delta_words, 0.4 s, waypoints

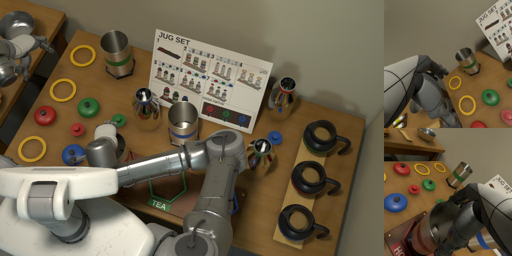R -277 1324 541, 0 100 0, -9 0 100, 97, tips 9 -7 134, 26 105 135, 7 108 136, -11 105 132. L -487 1189 768, 0 100 0, -42 0 -91, 104, tips 9 10 133, 25 -112 135, 6 -113 135, -11 -113 131. Base. Camera 1528, 0 91 42, 100 0 0

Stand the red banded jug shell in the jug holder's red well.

R left 1 down 1 tipaway 0 close 15t504558498i497466499m500479499r501492501 L right 0 B500500500
